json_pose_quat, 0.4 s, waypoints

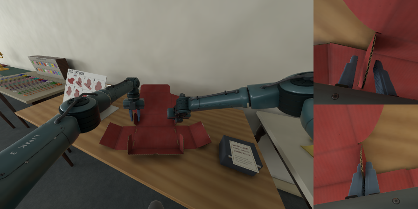R 609 -113 841, 60 0 -80, 0 -100 1, 2. L 603 123 839, -21 -1 -98, 1 -100 0, 30. Base. Camera 119 0 1242, 85 -1 -53, -1 -100 0
{"right": {"position": [0.609, -0.113, 0.841], "rotation": [0.003, 0.948, 0.003, 0.319], "gripper": 0.002}, "left": {"position": [0.603, 0.123, 0.839], "rotation": [0.003, 0.994, 0.004, -0.106], "gripper": 0.030}, "base": [0.000, 0.000, 0.000]}

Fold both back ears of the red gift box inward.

{"right": {"position": [0.601, -0.113, 0.842], "rotation": [0.001, 0.922, 0.005, 0.386], "gripper": 0.000}, "left": {"position": [0.594, 0.122, 0.839], "rotation": [0.003, 0.992, 0.005, -0.129], "gripper": 0.024}}
